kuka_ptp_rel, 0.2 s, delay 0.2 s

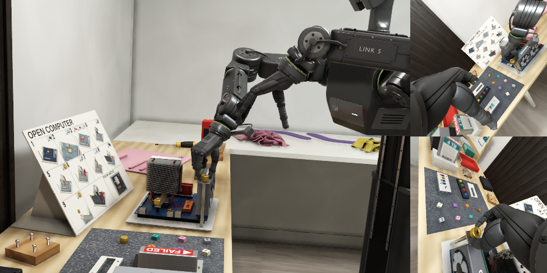R joints 93 9 -115 85 58 -46 70, 564 73 158, 0 0 -100, 90 44 0, 14, tips 10 21 104, 15 58 105, 6 38 58, -8 34 53, -18 34 47. L joints 130 75 -120 113 98 -57 7, 494 295 351, 0 0 -100, -87 50 0, 81, tips 13 10 103, 18 -89 104, 3 -90 105, -11 -90 102, -24 -88 86. Torso joints 745. Base. Camera 844 1241 513, -22 -95 -20, -97 21 6

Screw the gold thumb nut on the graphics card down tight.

R: GRIP(0.0)
R: SET_thumb({thumb_x 6.9, thumb_y 8.0, thumb_z -0.6})
R: SET_index({index_x -5.1, index_y -8.0, index_z -1.6})
